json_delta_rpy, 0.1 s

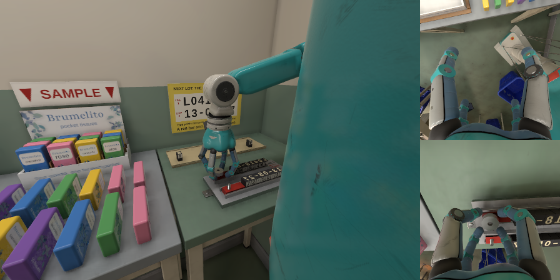R 292 -415 42, 0 0 -100, -99 -10 0, 40, tips 0 -27 123, 26 0 123, 0 27 123, -26 0 123. L 378 179 345, 0 0 -100, 0 -100 0, 126, tips 0 73 123, 73 0 123, 0 -73 123, -73 0 123. Base. Head -60 22. Camera 123 -80 284, 47 -80 -37, -86 -50 0

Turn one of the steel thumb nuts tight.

{"right": {"position": {"x": -0.3, "y": -0.5, "z": -0.1}, "rotation": {"roll": -0.1, "pitch": 0.0, "yaw": 4.0}}}
